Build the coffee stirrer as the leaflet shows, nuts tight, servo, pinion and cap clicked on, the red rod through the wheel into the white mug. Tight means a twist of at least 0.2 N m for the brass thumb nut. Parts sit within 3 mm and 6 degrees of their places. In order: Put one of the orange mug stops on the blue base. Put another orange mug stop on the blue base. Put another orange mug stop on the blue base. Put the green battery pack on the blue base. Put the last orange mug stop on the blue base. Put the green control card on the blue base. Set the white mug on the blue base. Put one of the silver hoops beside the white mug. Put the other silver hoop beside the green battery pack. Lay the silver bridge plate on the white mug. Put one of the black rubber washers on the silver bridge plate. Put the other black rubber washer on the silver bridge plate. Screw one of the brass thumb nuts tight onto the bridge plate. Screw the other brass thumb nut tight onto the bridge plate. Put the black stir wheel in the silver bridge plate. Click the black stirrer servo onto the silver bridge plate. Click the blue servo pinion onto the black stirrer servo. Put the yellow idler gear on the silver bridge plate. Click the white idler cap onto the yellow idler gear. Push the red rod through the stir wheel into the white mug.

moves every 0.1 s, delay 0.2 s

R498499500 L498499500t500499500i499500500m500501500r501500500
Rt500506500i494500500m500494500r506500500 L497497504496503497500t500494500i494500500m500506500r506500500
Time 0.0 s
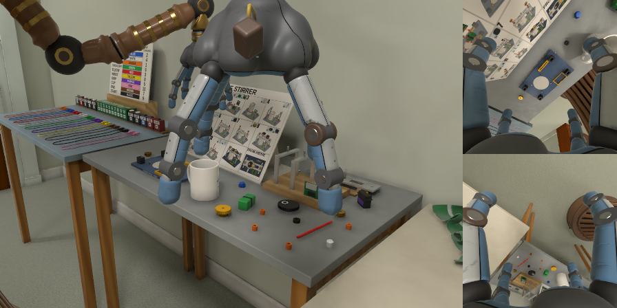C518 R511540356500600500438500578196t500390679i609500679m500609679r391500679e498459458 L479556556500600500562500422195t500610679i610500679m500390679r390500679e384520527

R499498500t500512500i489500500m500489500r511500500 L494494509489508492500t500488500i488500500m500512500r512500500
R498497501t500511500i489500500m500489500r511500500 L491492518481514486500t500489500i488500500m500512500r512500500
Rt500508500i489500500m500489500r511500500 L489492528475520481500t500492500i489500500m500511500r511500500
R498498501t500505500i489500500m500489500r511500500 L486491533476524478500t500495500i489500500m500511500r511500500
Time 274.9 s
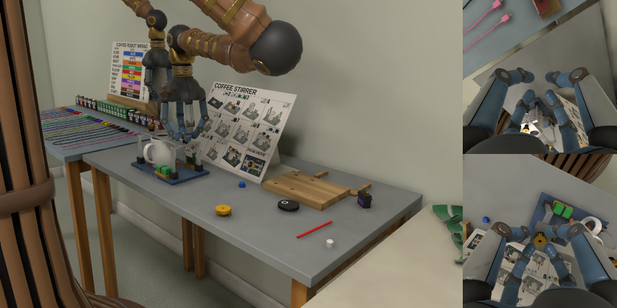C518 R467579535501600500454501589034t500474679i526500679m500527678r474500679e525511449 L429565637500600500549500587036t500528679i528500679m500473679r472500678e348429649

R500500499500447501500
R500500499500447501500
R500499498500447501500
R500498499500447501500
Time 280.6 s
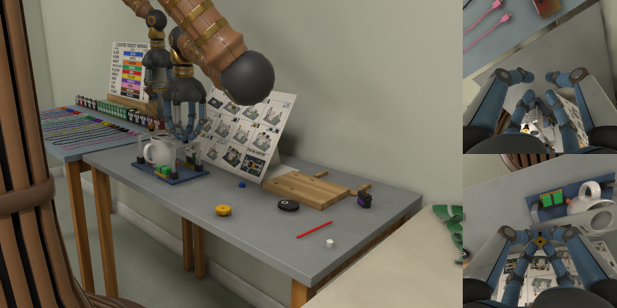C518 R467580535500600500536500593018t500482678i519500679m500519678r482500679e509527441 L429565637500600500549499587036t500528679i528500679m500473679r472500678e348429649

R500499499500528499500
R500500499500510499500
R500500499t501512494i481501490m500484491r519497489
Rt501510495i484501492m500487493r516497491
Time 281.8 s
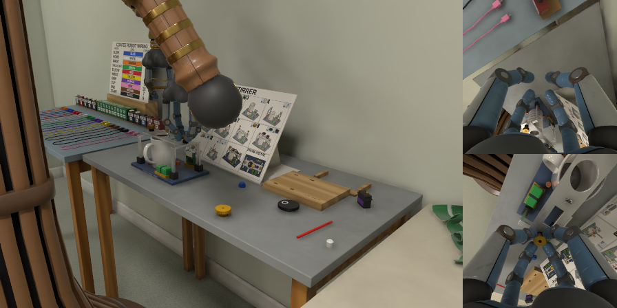C518 R467580535500600499585500553022t500479679i521500680m500521679r479500679e495537439 L429565637500600500549500587036t500528679i528500679m500473679r472500678e348429649

R500500499500455500500i504500500m500503501
R501500499500446500500
R500500498500444501500
R499499498500444501500
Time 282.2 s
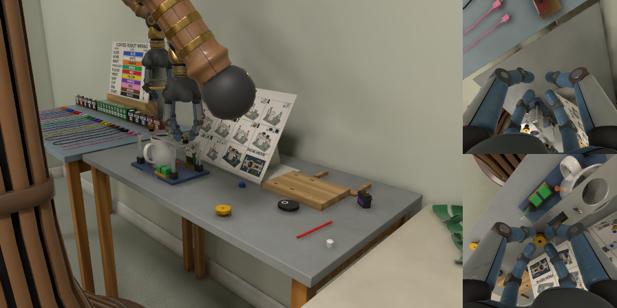C518 R467580535501600499560500580032t500474679i526500679m500526678r475500679e505531441 L429565637500600501549499587036t500528679i528500679m500473679r472500678e348429649

R499499498500444501500
R500499499500444501500
R500499499500444501500
R500499499500445501500
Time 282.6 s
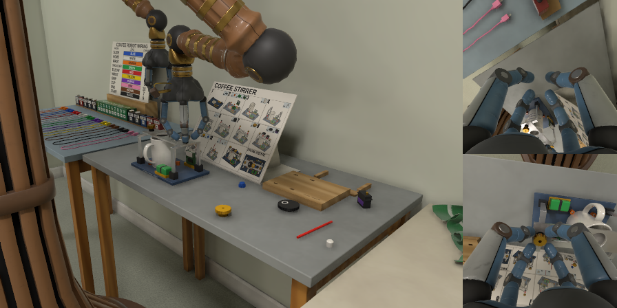C518 R467580535501600500479501598033t500474679i527500679m500526678r474500679e524513449 L429565637500600500549500587036t500528679i528500679m500473679r472500678e348429649

R500499499500445501500
R499499499500444501500
R499499498500444501500
R500499498500445501500
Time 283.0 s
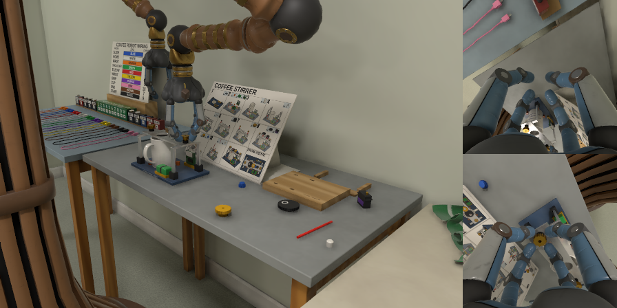C518 R467580535501600500412501547033t500474679i527500679m500526678r474500679e537493460 L429565637500600500549500587036t500528679i528500679m500473679r472500678e348429649

R500499499500445501500
R500499499500445500500
R500499499500445500500
R500499499500445501500
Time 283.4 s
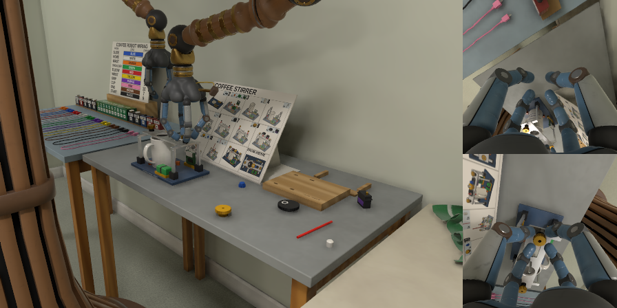C518 R467580535500600500407500463033t500474679i527500679m500526678r474500679e543474473 L429565637500600500549500587036t500528679i528500679m500473679r472500678e348429649

R500499498500445501500
R500499498500445500500
R500499499500445500500
R500499499500445500500
